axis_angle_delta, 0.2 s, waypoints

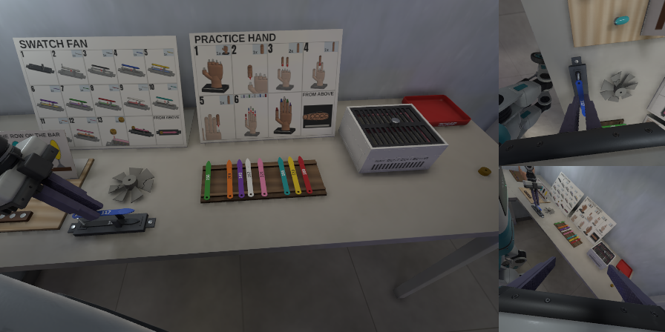R 300 -362 423, 54 56 -64, 83 -47 29, 128. L 304 420 69, 15 -37 -91, 92 38 0, 12. Base. Head 17 49. Camera 145 23 517, 63 19 -75, 29 -96 0

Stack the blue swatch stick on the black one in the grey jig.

right position: 0.0 0.0 0.0
left position: -0.2 0.1 -0.5; rotation: 0.43 0.13 -0.89 1.1; gripper: 0.9
base: 0.0 0.0 0.0
